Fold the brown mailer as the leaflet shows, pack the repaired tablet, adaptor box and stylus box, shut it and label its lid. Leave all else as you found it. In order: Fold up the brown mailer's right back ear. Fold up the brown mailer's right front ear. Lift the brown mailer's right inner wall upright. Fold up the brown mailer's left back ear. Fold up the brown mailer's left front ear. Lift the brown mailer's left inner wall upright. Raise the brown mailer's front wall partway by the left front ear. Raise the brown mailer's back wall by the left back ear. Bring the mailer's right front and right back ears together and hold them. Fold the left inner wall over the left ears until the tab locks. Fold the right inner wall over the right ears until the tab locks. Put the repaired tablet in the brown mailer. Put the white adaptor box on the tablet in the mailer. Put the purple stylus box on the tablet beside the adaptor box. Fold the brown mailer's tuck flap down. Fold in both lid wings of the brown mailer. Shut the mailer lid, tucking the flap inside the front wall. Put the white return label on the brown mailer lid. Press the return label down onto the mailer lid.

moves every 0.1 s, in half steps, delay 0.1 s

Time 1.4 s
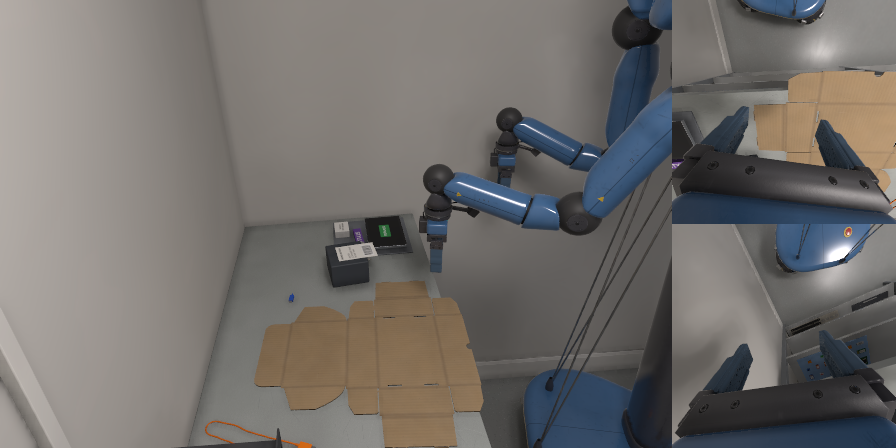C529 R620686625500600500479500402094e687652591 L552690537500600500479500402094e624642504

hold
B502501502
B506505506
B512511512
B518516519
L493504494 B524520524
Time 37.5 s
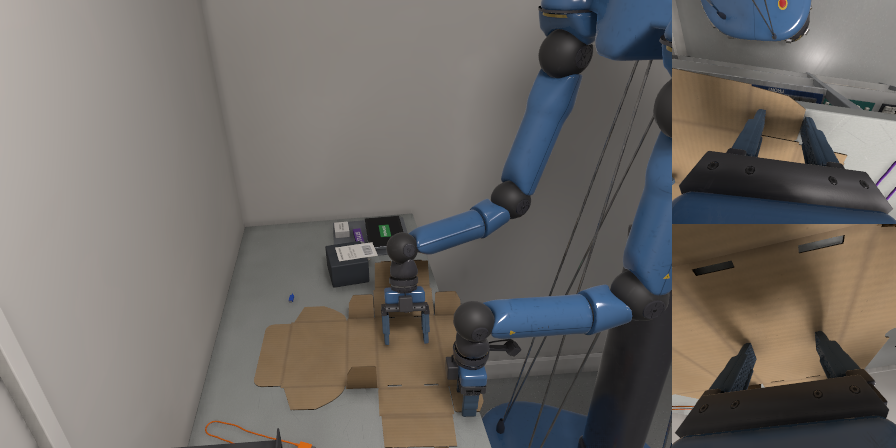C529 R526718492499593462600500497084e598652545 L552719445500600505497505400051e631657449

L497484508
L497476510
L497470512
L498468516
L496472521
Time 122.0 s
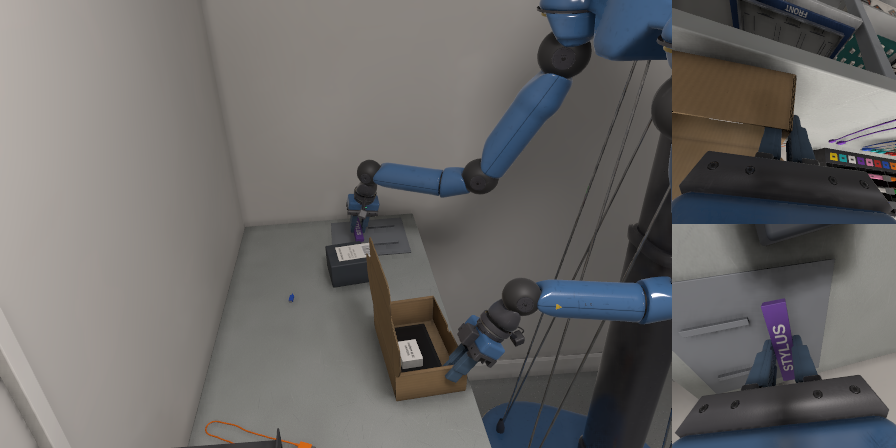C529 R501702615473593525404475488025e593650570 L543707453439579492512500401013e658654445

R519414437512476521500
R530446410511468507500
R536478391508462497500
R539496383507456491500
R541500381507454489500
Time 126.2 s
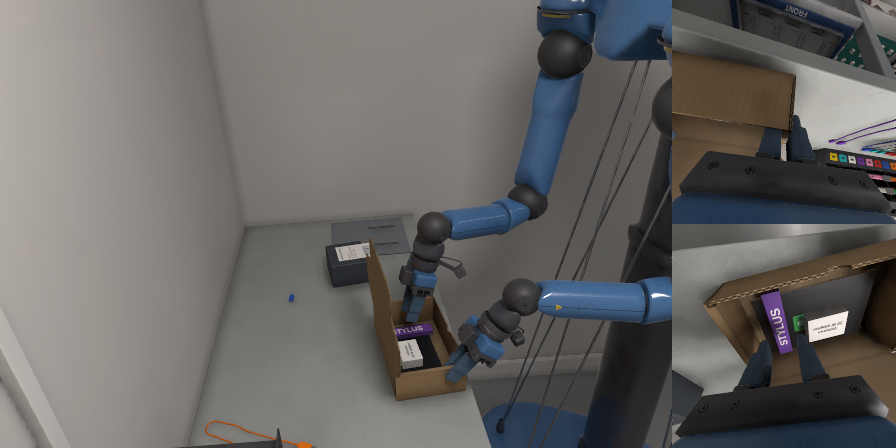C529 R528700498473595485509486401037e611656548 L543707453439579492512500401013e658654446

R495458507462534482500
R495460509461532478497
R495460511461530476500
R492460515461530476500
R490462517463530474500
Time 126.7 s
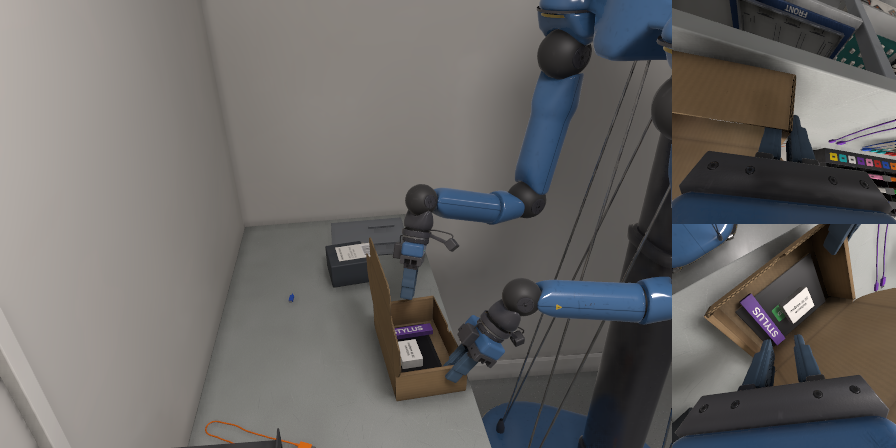C529 R527688500481588457475453415030e611656551 L543707453439579492512500401013e658654445

R490462517463530472500
R488462519463528472500
R488464519464524470500
R488464519464522468500
R488462519462520466500
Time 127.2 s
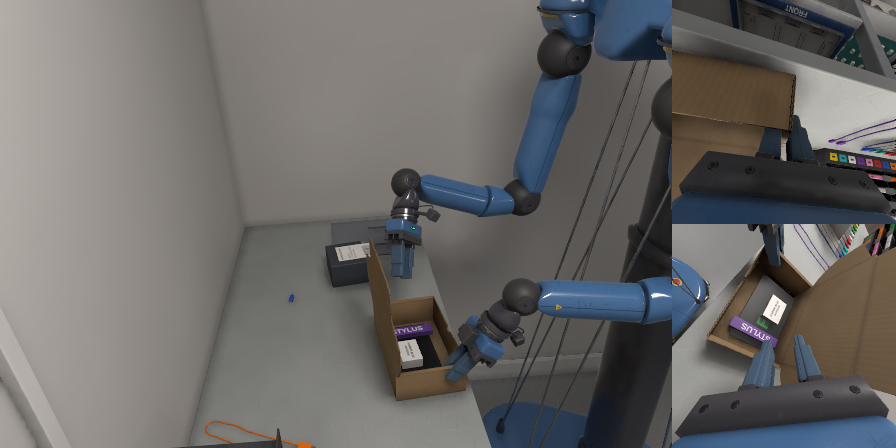C529 R524677505487573432440440447030e608656555 L543707453439579492512500401013e658654445

R488462521462518464500
R486464522464516464500
R488464519464514464500
R488464517463510462500
R486464518463506462500
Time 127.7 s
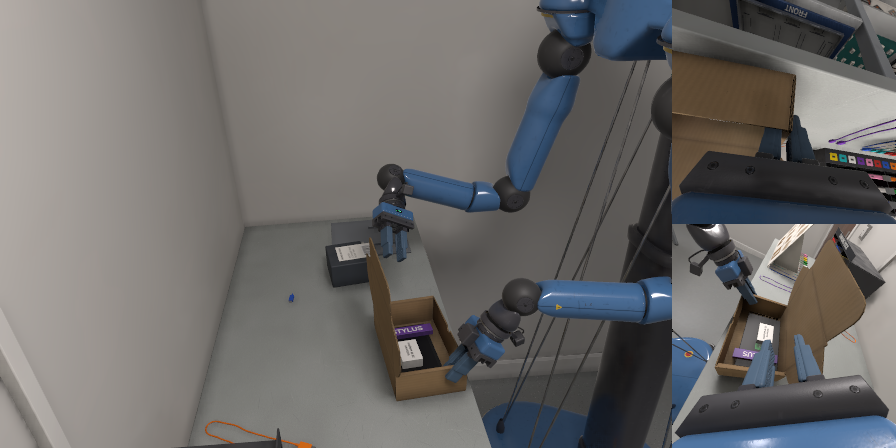C529 R521667511495547412415452480030e603654558 L543707453439579492512500401013e658654445

R482464514463504462500
R479468508463500460500
R476472501465496458500
R469474493469494459500
R458474483478490468500
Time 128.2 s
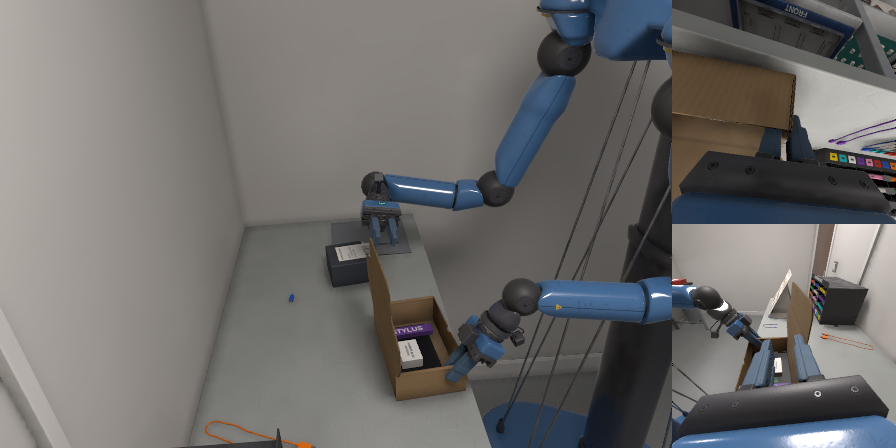C529 R515657514506510401401488493030e589650561 L543707453439579492512500401013e658654445

R453476477488490479500
R466484482495494489500
R485494492
hold
R500500500500500500500
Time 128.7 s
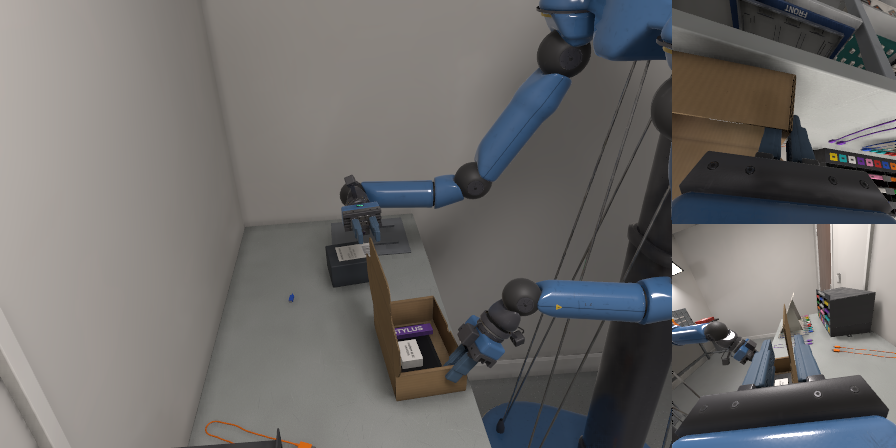C529 R507652510513500401401501487030e579644561 L543707453439579492512500401013e658654445

hold
hold
R501502478500500502484 L500506500500500500490
R505502457500498502470
R505500457
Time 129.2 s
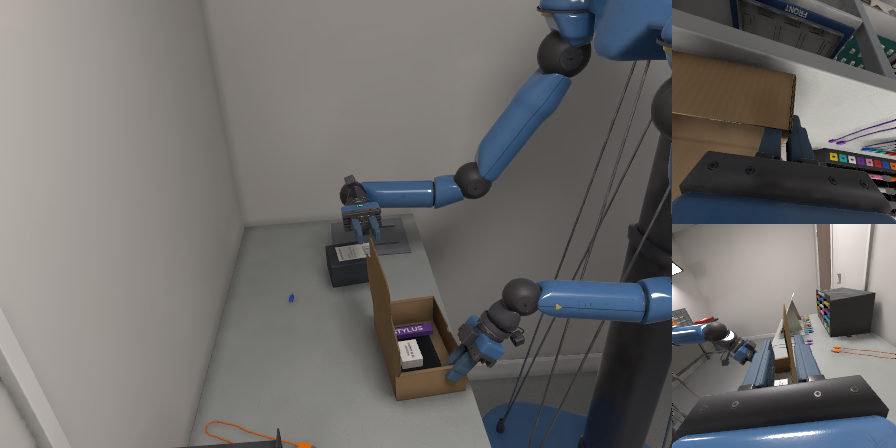C529 R507652508513500401401501487030e579644560 L543707453439579492512500401013e658654445

R503498471
R501500488
R500500498498500504500
R508502501497500527500
R519502504494500551500
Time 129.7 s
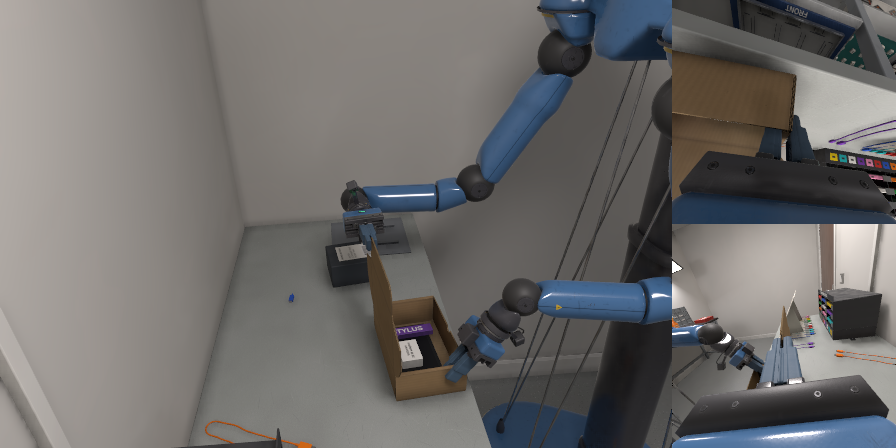C529 R508652502514500401401496486002e580645558 L543707453439579492512500401013e658654445

R523506503491500561500
R523508503491500563500
R521512504491498563500
R519514504491498563500
R517518504489498564500
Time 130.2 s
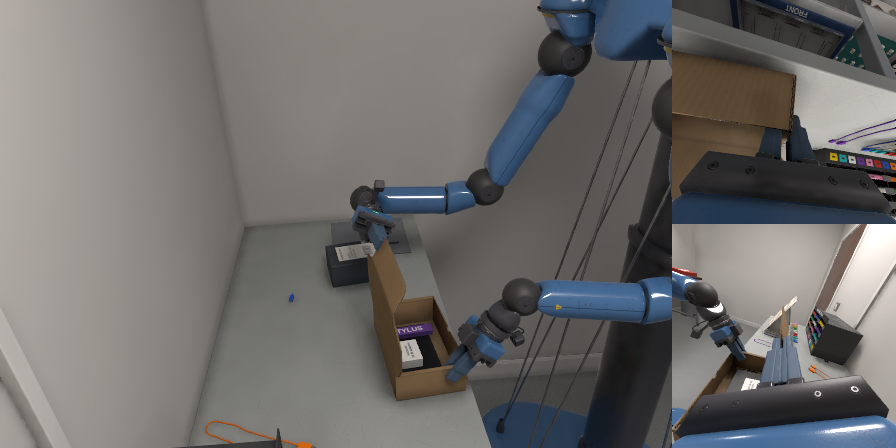C529 R514654502513501401415448489002e586648558 L543707453439579492512500401013e658654445

R515520504489498566500
R513522505491498563500
R510524503493498563500
R508526503493498563500
R504526504491498563500
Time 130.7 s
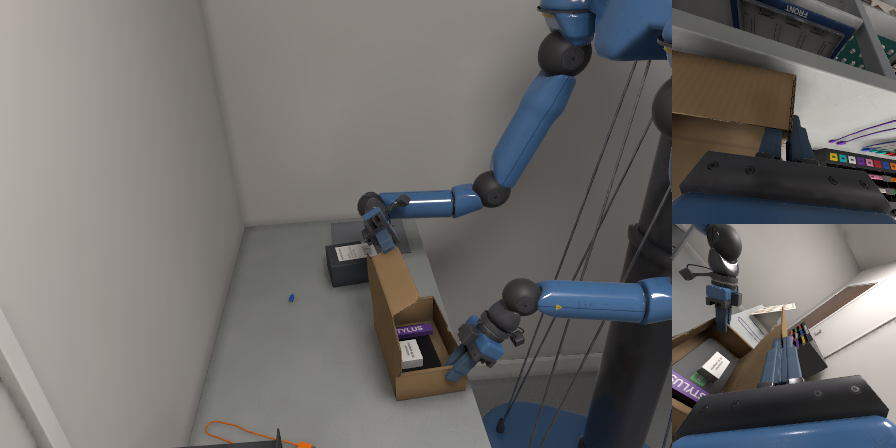C529 R519659503513500401460409495002e590650558 L543707453439579492512500401013e658654445

R502526502493498563500
R500528502493498563500
R496528502493498563500
R492526501493498563500
R490526501493498561500
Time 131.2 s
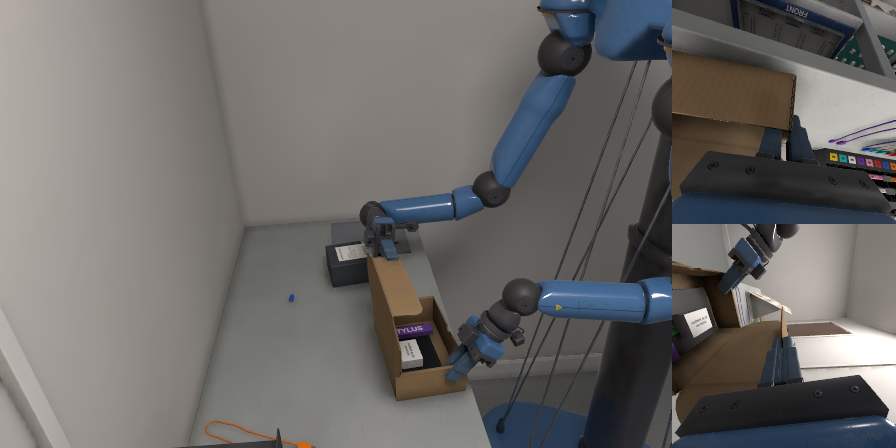C529 R519667503513500401525403504002e589650558 L543707453439579493512500401013e658654445

R488524501493498561500
R486522500493500563500
R486518500494500553528
R496504502501500506500
R508488503507500459500
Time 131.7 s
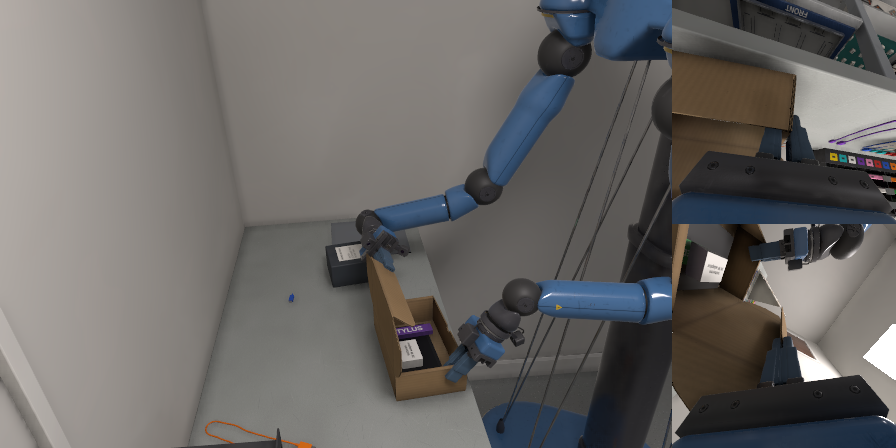C529 R516672503514500401569428510003e585648558 L543707453439579492512500401013e658654445

R512480503511500436500
R512476503510500430500
R508474501508500431500
R505474506508500433500
R496476533509500437500
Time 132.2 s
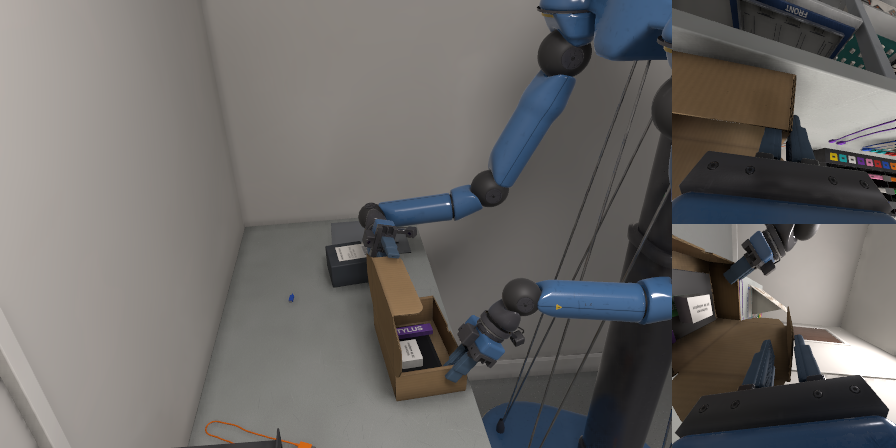C529 R519666503513500401516401502030e590650558 L543707453439579492512500401013e658654445

R491478559508500443500
R492484549506500461500
R495494523502500482500
R499498506
hold
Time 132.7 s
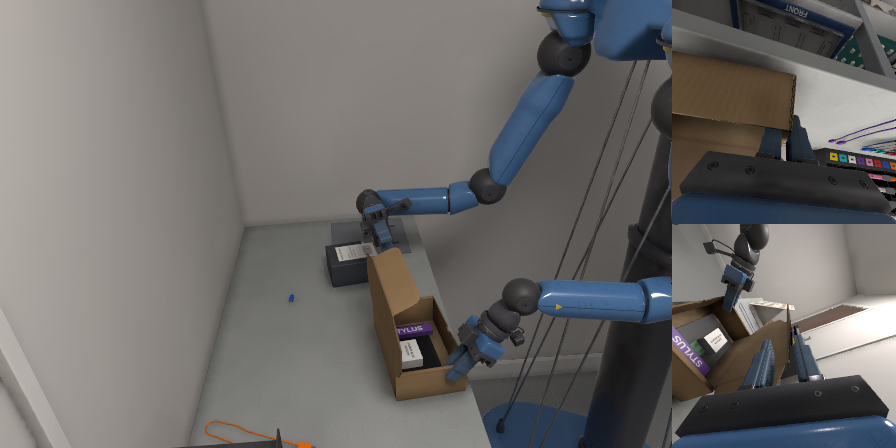C529 R518662513513500401479402497030e588649561 L543707453439579492512500401013e658654445

R500500498
hold
R498500502502500504510 L500504498498500500517
R499502510509500523500 L502498498
R500502516515502543500 L502490498500498500500
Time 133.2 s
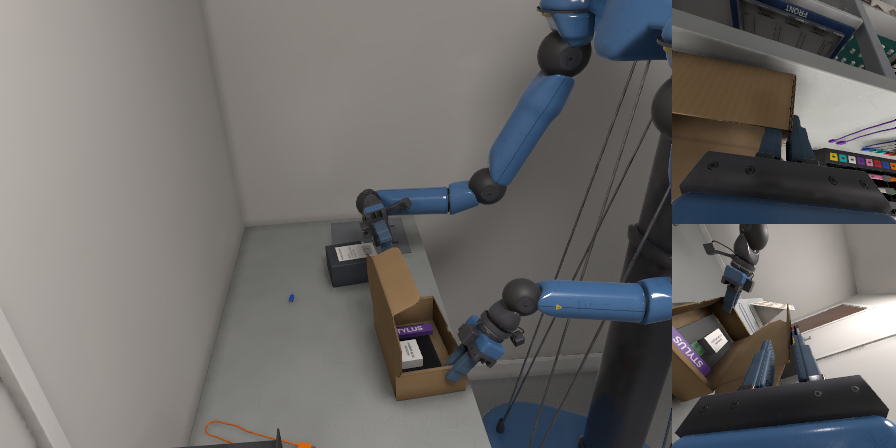C529 R518661513513501401480402496030e588649561 L543707453439579492512500401013e658654445

R502502520520502550500 L500488498
R503500522522500552500 L500488500
R503500522522498552500 L502470500
R503502524522496552500 L500444496500502498510
R501502524524496550500 L487428477497516492500
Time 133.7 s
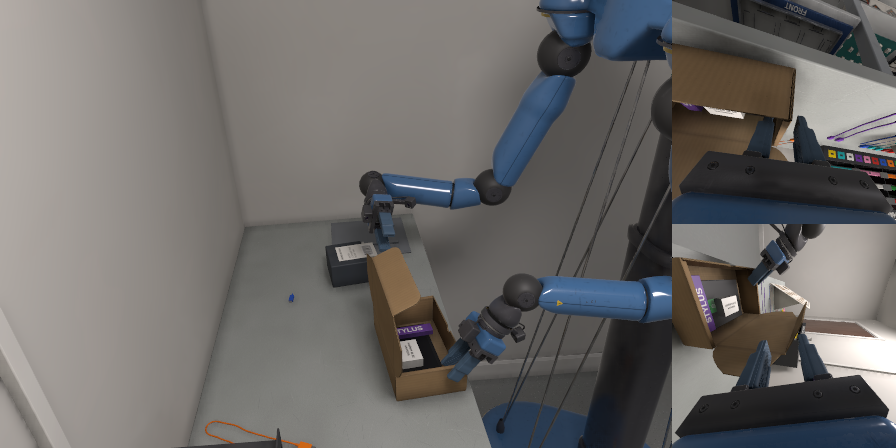C529 R518662519507524403525406478040e593651562 L544703453439579492513500401030e658654445

R499502522524494550500 L475422459497530488500
R497504523526492549500 L470420451497540490500
R493506523528490547500 L472422451495548494500
R488508517527486545500 L474430453494552499500
R483510512529482543500 L477436458492552503500
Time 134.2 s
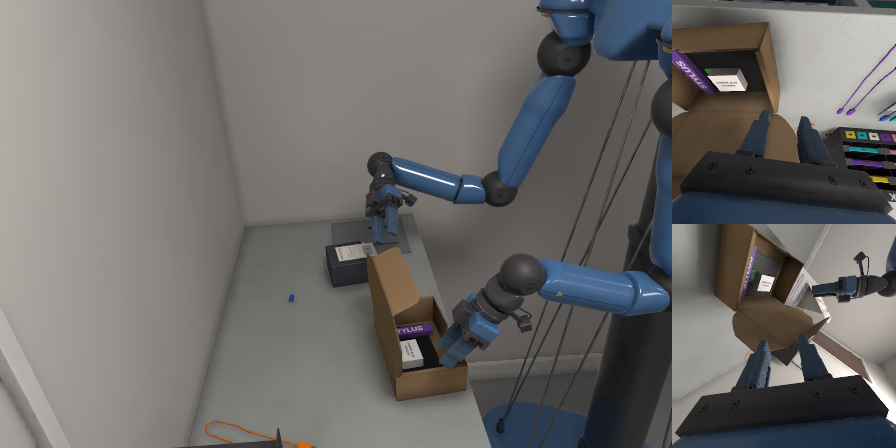C529 R517663526495550413570440461040e596652562 L537680441445583509478496402040e642657451

R478512505531476541500 L478444464493552507500
R475512497531472539500 L476452469493552509500
R477510493528470537500 L467466478495552507500
R479510488528468535500 L460478486498552502500
R476510487528466533500 L457494497502552498500
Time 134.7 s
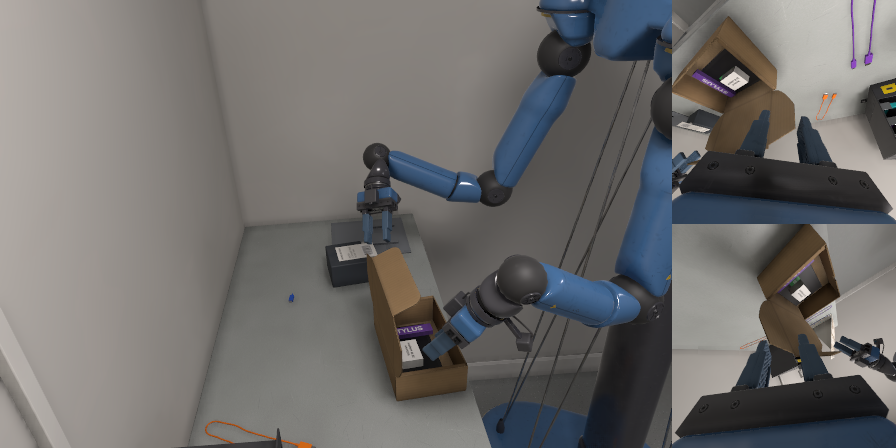C529 R511666526492570429594482472040e590650560 L530667433450581532434489425040e620656443

R478510486528468529500 L458504505506552495500
R487506491516480518500 L465508508509548495500
R498502498505494506500 L471508507511540493500
L483506506507526495500
L494502505504512498500
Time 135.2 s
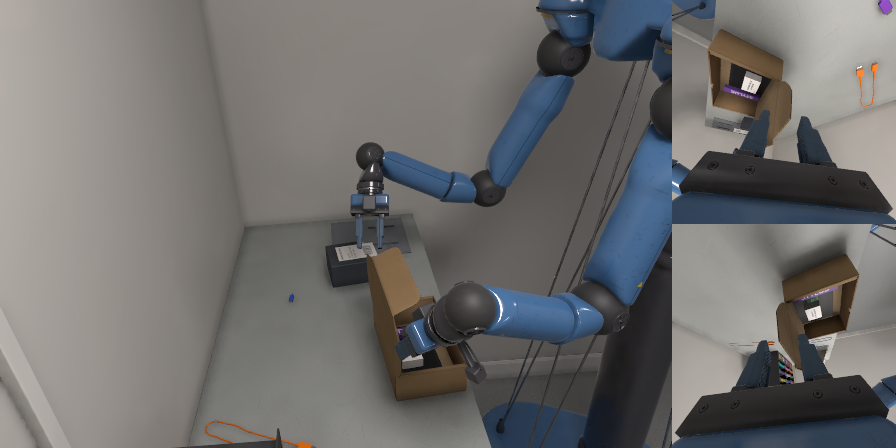C529 R507668524492579439599502489040e587649558 L520668434472579554409496458040e604651435

L500500502
L500500500500500500500
L500500500
hold
hold
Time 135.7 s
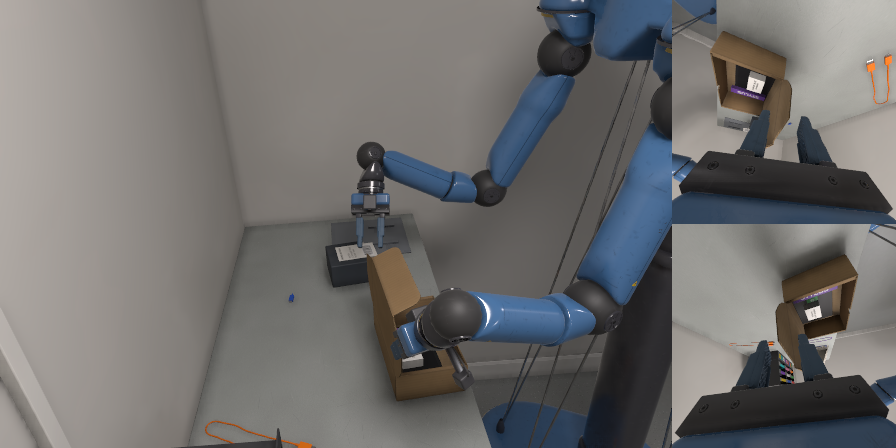C529 R508668524492579439599502489040e588649558 L519668434476579557407498463040e601650434

hold
L502498500
L506496499
hold
L502498500
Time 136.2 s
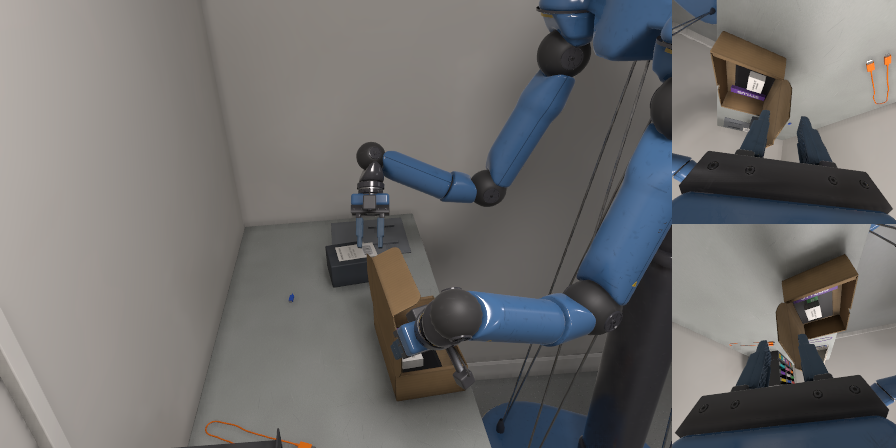C529 R507668524492579439599502489040e588649558 L520668434476579557407498463040e601650434

hold
hold
R501512492500496502500 L497512510500504502500
R502524484500492502500 L496524519500508502500
R504528481500492502500 L496528521500510502500
R504528479500492502460 L494528521500510504460
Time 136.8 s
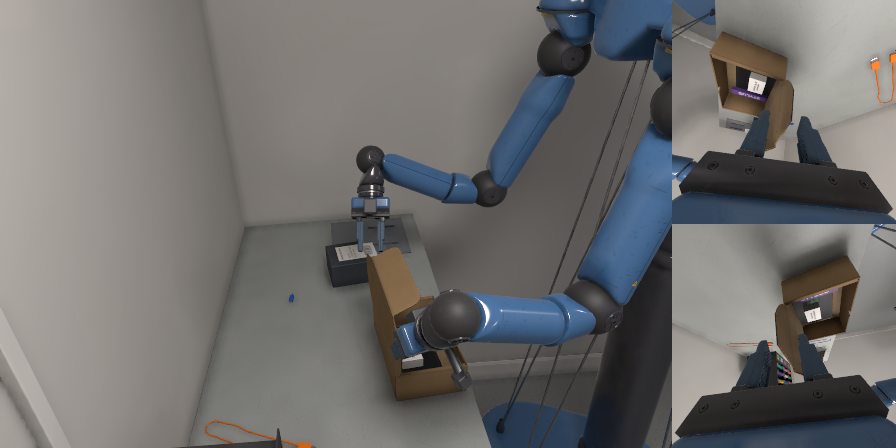C529 R508671522493579439600503492040e588649557 L519670436477579557406497466040e602650434

R501530478500494502500 L495530523
R502528480 L495528523
R503516488 L498516514
R502504496
hold
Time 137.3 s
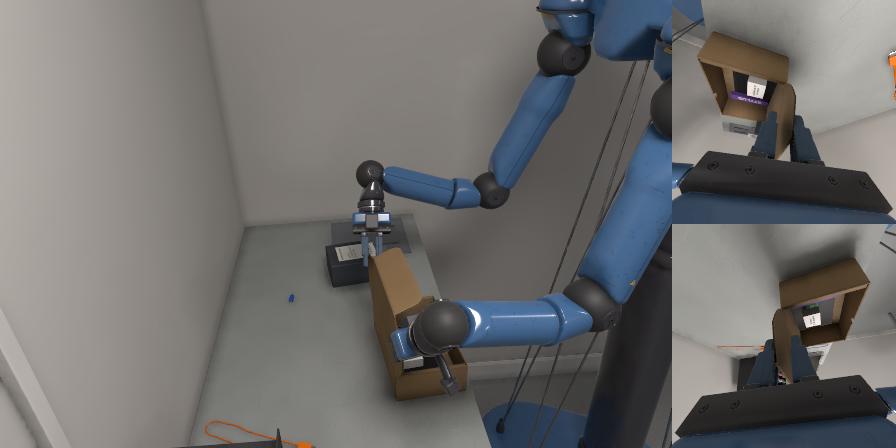C529 R508678517495579438600504496015e589650556 L518678442478578559405496470015e603651437

R502500500500504500500 L502500502500496500500
R512500499498524500500 L513500505500476500500
R522500497498546502500 L523500507500456502500
R528500495498554502500 L526500513502446502500
R527500493496556502500 L524502515502444502500
